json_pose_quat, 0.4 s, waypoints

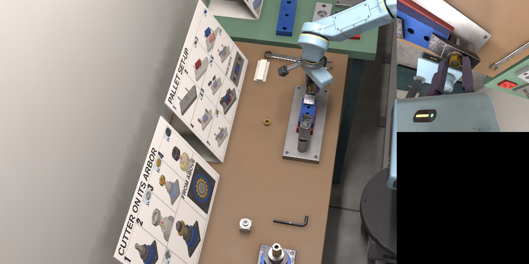R 468 65 113, 0 0 -100, 67 -74 0, 29. Base. Camera 419 1350 1617, 19 -56 -81, -97 -22 -7
{"arm": {"position": [0.468, 0.065, 0.113], "rotation": [0.002, 0.934, 0.358, 0.002], "gripper": 0.029}, "base": [0.000, 0.000, 0.000]}

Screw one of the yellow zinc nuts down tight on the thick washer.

{"arm": {"position": [0.474, 0.077, 0.113], "rotation": [0.002, 0.704, 0.710, -0.001]}}
